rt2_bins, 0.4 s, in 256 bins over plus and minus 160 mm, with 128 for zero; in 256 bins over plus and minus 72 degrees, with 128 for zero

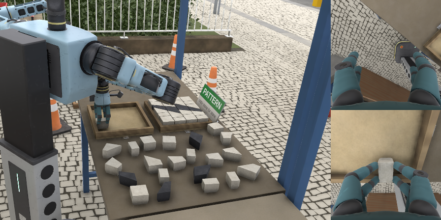R 249 -17 890, 0 -1 -100, -56 -83 1, 28, tips 19 -22 130, 19 22 131, -19 22 131, -19 -22 131. L 352 405 1090, 0 0 -100, 0 -100 0, 112, tips 19 66 131, 19 -66 131, -19 -66 131, -19 66 131. Base. Camera -761 -1058 1646, 74 52 -44, 60 -80 7

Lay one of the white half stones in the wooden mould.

0 130 125 149 128 128 128 121 128 109 128 128 148 129 128 148 129 128 108 129 128 128 128 128 128 128 0 128 128 128 128 128 128 128 128 128 128 128 128 128 128 128
